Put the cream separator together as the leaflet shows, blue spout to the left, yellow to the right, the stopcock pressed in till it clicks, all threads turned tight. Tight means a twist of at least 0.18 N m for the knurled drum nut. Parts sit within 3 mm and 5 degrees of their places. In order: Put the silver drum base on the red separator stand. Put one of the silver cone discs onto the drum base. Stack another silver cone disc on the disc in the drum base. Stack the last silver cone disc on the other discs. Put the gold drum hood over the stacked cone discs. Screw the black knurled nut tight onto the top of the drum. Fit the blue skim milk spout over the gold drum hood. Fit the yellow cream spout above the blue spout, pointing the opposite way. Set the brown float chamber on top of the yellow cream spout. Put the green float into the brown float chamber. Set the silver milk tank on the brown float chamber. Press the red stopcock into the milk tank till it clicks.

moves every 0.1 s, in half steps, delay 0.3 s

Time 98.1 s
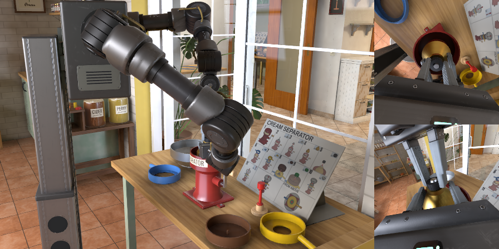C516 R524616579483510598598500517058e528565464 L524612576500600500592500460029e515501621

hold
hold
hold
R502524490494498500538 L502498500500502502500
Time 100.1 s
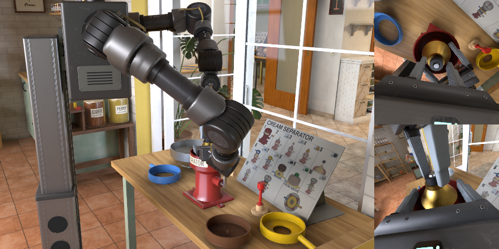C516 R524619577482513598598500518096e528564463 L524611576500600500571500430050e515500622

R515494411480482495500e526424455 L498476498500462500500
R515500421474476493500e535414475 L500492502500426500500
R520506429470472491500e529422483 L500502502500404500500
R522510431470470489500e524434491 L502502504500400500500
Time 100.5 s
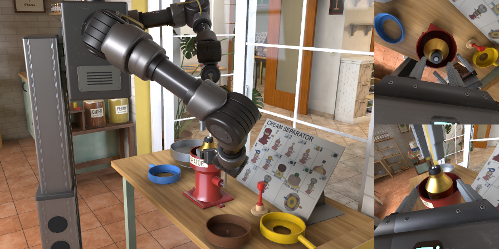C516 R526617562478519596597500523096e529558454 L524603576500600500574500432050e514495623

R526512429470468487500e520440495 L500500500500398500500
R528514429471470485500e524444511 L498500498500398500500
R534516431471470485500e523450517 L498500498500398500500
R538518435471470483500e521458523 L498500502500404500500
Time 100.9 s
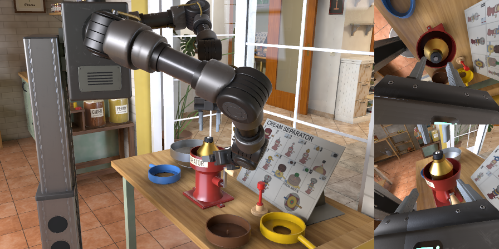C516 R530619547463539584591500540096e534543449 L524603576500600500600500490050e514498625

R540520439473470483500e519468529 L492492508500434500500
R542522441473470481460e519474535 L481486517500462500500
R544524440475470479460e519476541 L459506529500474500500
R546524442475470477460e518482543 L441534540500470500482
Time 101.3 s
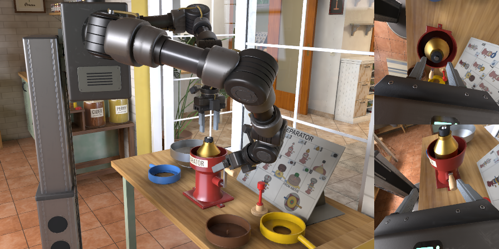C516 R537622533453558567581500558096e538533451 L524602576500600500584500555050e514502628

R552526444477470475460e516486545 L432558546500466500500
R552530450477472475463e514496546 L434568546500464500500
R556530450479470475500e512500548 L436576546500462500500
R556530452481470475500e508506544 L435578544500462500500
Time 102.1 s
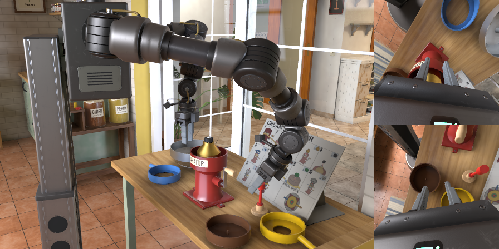C516 R557632511458587526552500585034e544528466 L502621591500600500549500587032e511517642

R561538464487470470500e497524520 L445582538500462500500e453588544
R561538466489472468500 L449580536500464500500e444594548
R561540468493472468500e494524506 L459568529500472500500e449576540
R559540472493472468500e492528502 L471550519500480500500e463550523
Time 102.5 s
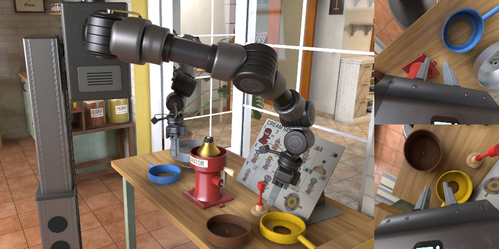C516 R571640502475596508532500595032e544533474 L489639600500600500520500598032e503538652

R547536480495478474500 L486530508500488500500
R533530485497484480500 L494518504500492500500
R520522493500490488500
R508514498500494492500e494516490 L500502500
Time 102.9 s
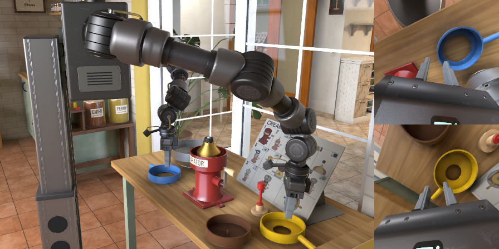C516 R581647497492600501515500599032e544537475 L483649605500600500505500600032e496548657

hold
R500500498
hold
hold
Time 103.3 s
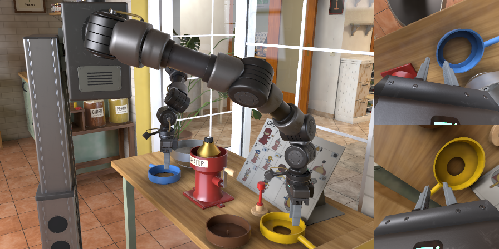C516 R585651496500600500509500600032e542540475 L483651605500600500503500600032e495550658

hold
L490520500
L482540499
L476556499e464556503
L478554499e458556505
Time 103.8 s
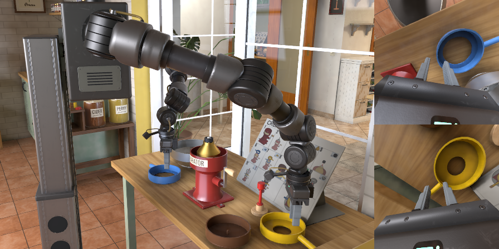C516 R585651495500600500509500600032e542541474 L483651605500600500503500600032e495550658

L484552503500502500500e466546503
L492546500e478532497
L498534500
R500500500 L500522498
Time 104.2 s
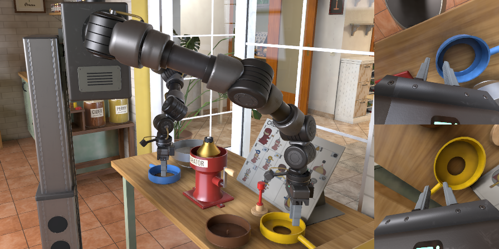C516 R585651495500600500509500600032e542541474 L479660605500600500503500600032e489559659

L500512500
hold
hold
hold
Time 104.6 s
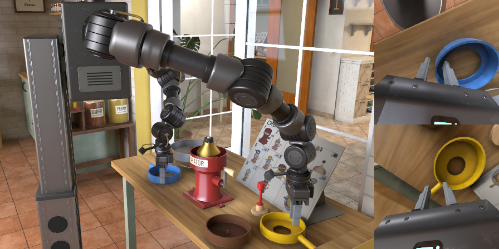C516 R585651495500600500509500600032e542541474 L478668605500600500504500600032e486564658

hold
L500500500500500500468
hold
L500500500
hold
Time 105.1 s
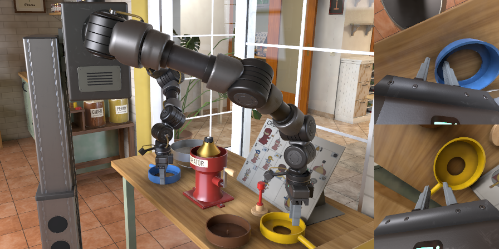C516 R585651495500600500509500600032e542541474 L478668605500600500504500600032e485565658

hold
hold
L500486500
L500460500
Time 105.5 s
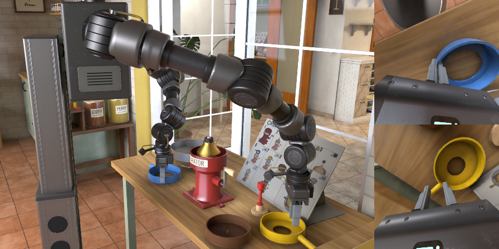C516 R585651495500600500509500600032e542541474 L478669605500600500504500600002e485565658

L500428500
L500402498
L506388496
L512384490e557422480
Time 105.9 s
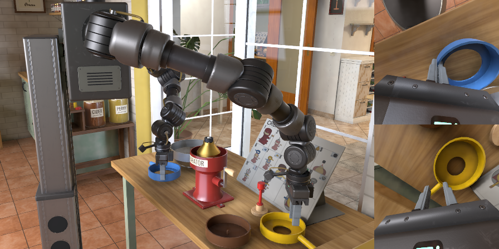C516 R585651495500600500509500600032e542541474 L478661605500600499504501600001e487561660

L517386481e565414464
L527390471e568404452
L535394463e568390438
L543398457e560384432
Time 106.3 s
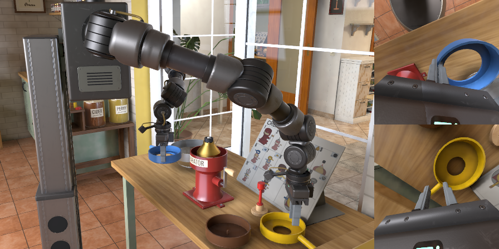C516 R585651496500600500509500600032e542541474 L480639603500600499504501600001e497546657

L548406450502502500500e548394438
L556412442e534410443
L560422438e526416441
L564430434e522404435
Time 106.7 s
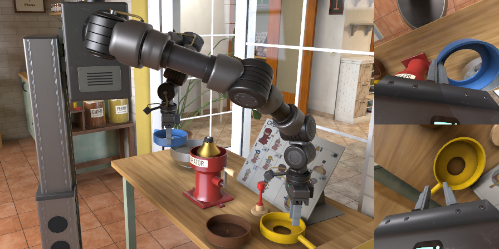C516 R585651495500600500509500600032e542541474 L487621596500600500504500600001e507530649

L568438430e516414433
L571446425e512434440
L575458421e508462436
L579472419500502500500e510476434
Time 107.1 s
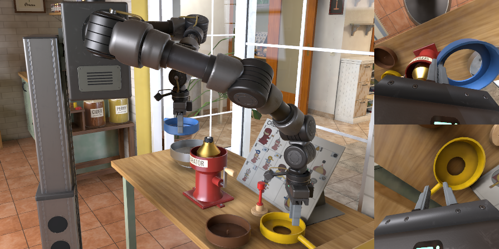C516 R585651496500600500509500600032e542541474 L501604582500600501505499600001e513507633

L575500423e507500426
L568528430
L550560448
Re498498500 L529580471e505574468
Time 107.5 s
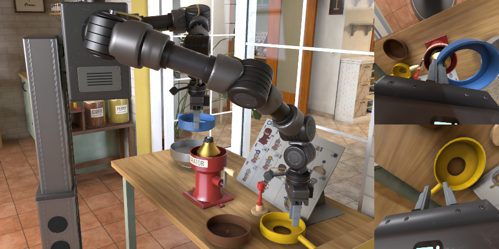C516 R585651496500600500509500600032e542540474 L516598566499600500506500600001e515501620

L512580492
L500562502
L498536504
hold
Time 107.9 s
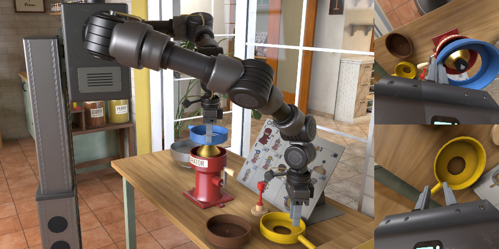C516 R585651495500600500509500600032e542541473 L523612558499600500505500600001e516514611

L498504500
hold
hold
hold
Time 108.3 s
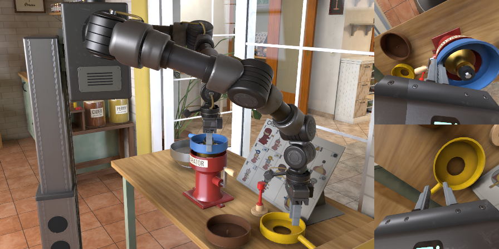C516 R585651496500600500509500600032e542541474 L523616559500600500505500600001e516517611

hold
L498498502
hold
hold
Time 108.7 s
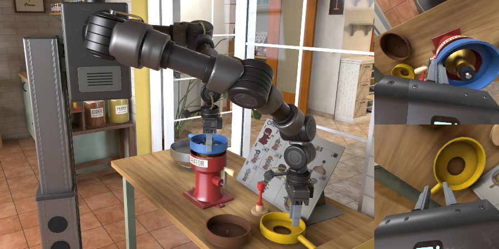C516 R585651495500600500509500600032e542541474 L523617559500600500505500600001e516517611

hold
R490520500500498500500 L500508502500502500500
R482540501500496500500 L498516504
R476556503500494500500 L498520504
R482556503 L500518500
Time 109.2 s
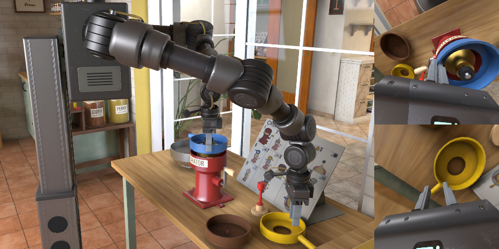C516 R585651495500600500509500600032e542541474 L523617559500600500505500600001e516517611

R488554502500498500500 L500516500
R494546500500498500500 L500514500
R498534500
R498522500 L500504500
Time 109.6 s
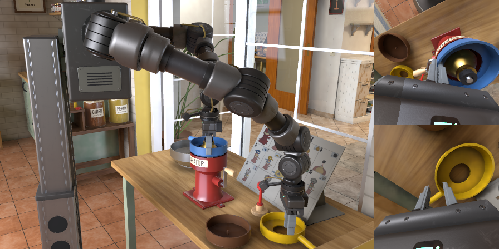C516 R581660496500600500506500600032e540548476 L523620559500600500506500600001e516520611

R500510502
R500504500
hold
hold
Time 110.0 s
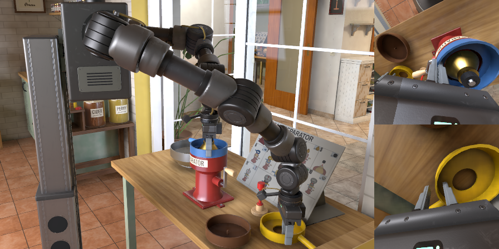C516 R580668496500600500505500600032e537555481 L523622559500600500506500600001e516521611

hold
R502500500500500500468 L498504500500500500520
hold
hold
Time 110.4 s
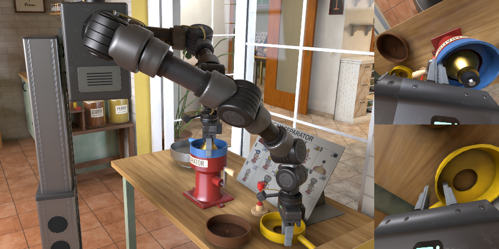C516 R580668496500600500505500600032e537555481 L523622559500600500506500600001e516521611

hold
L500500500
hold
R498484502 L500484502500502500500
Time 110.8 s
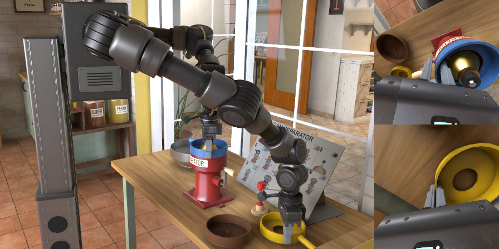C516 R580668496500600500505500600002e537555481 L523622559500600500506500600021e516521611

R498456502 L498456502
R496420506 L496426514500506500500
R488396512 L493408534500510500500
R477384525e522406443 L488412564500514500540
R467384537e519410459 L483432593500516500540
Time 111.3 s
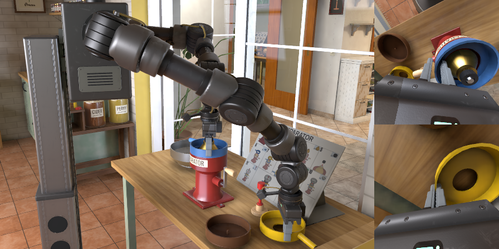C516 R580665496500600500505500600002e538552478 L523619559500600500507500600021e516519611

R460392547 L480460613500516500540
R454400554 L480480621500516500540
R448404558 L480494621500516502540e468482611
R442410560 L480504619500516502526e462488607
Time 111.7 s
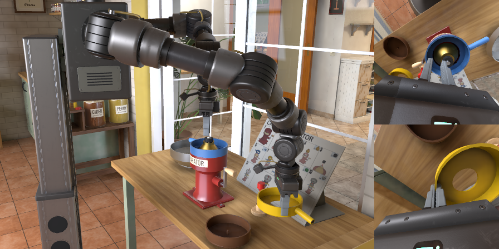C516 R576644500501600500505500600002e543534467 L521602570500600500516500599022e515505624

R438414564 L478512619500516500500
R434418570 L478516621500516500500
R433424576 L478522621500516500500
R433430578 L480526619500516500500
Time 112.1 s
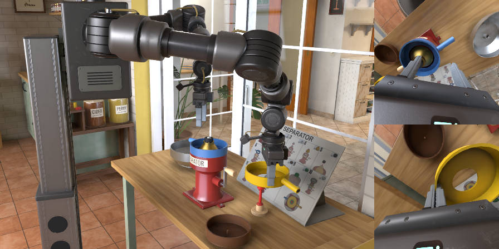C516 R567624511501600500505500600002e545522464 L517600594500600500527500596077e509501647

R429436581e510460560 L480530617502516500500
R427442581e507450576 L480532615502516500500e433510580
R425448581e503446586 L480534613500516500500
R423454583e499456590 L480534613500516500500e421528575
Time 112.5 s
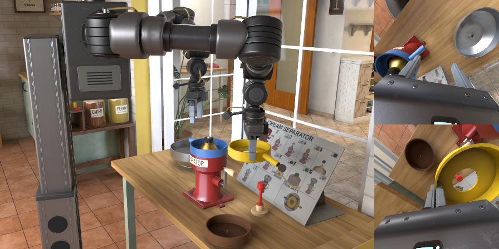C516 R552607527501600500505500600002e547511474 L512605621500600499539500592077e494505673

R419468587e495476596 L480540615500516500500e412542571
R419486591e490492604 L480544615500516500500
R429514581e486496603 L482546611500516500500e426536551
R448544558e487516583 L482546609502516500500e429540542
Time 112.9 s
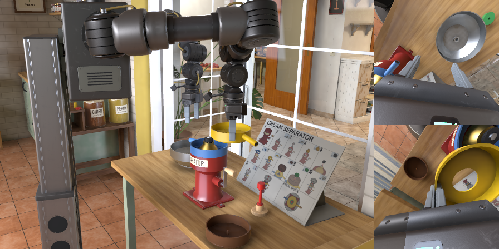C516 R539598541500600500505500600002e547504487 L509611641500600500548500588077e482507684

R469556533e492534552 L482548607502516498500e435536534
R486554510e497542524 L482552605502516498500e447524526
R498536500 L484554603500516500500e457530518
R502522498 L483558601500516500500e460538513
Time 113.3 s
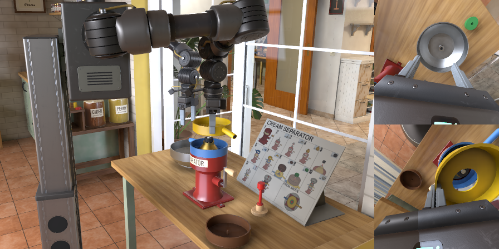C516 R524602558500600499505501600002e544506509 L504621667500600500558500581077e463517697

R500510500 L481566601500516500500
L483572597502516498500
L485578587502516498500
L489586572500516500500
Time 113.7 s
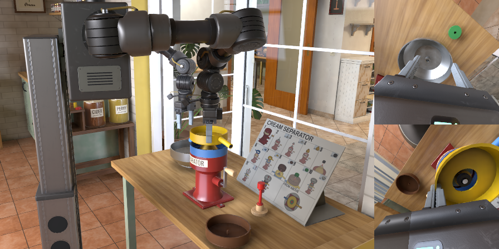C516 R523608559500600500505500600002e544510510 L501631685499600500566501575077e457522699

L492584550500514500500
L497572524
L498550506
L500528498
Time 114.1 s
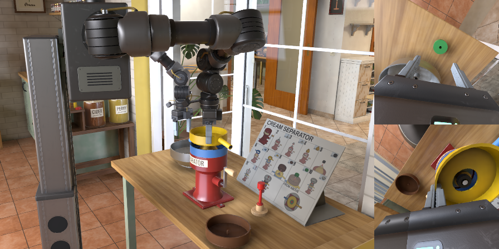C516 R523609559500600500505500600002e544510510 L498649705499600499574501567077e459534696

L500512498
hold
hold
hold
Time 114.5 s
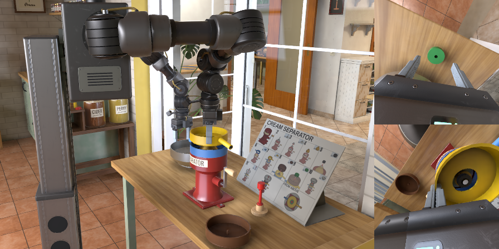C516 R523609559500600500505500600002e544510510 L498658706500600500576500565077e460540694

hold
hold
L502498498
hold
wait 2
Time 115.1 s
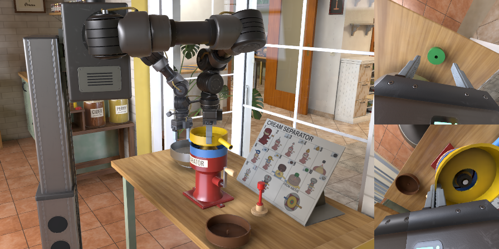C516 R523609559500600500505500600002e544510510 L498659706500600500576500565077e461540694

R500508500
R500516500
R500520500
R500518500
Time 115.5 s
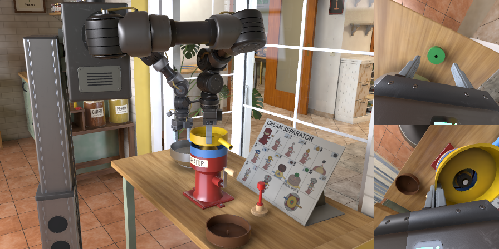C516 R523609559500600500505500600002e544510510 L498659706500600500576500565077e461540694

R500516498500502500500
R500514500
R500508500
hold
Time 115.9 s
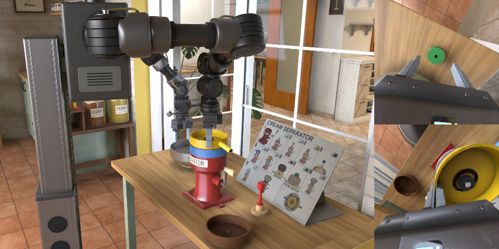C516 R523613559500600500505500600002e544513511 L498659706500600500576500565077e461540694

hold
R500504498500500500522
hold
hold
R500502500
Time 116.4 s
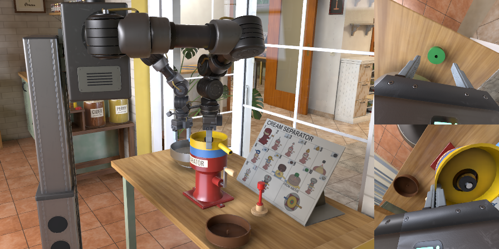C516 R523614559500600500506500600002e544514511 L498659706500600500576500565077e461540694

hold
hold
R500494500
R500474500
